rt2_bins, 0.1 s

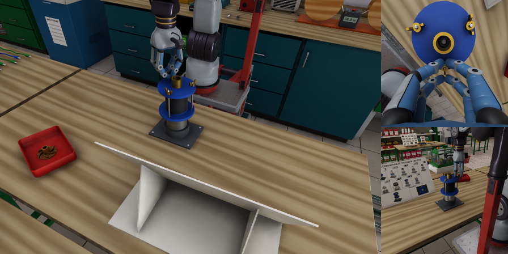R 641 11 221, 0 0 -100, 87 -50 0, 0, tips 19 -7 147, 18 9 147, -18 5 146, -18 -7 146. Base. Camera 1255 375 611, -68 -30 -66, -43 90 3

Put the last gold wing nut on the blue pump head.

0 128 128 128 128 128 128 252 128 127 128 128 129 128 128 129 128 128 127 128 128 128 128
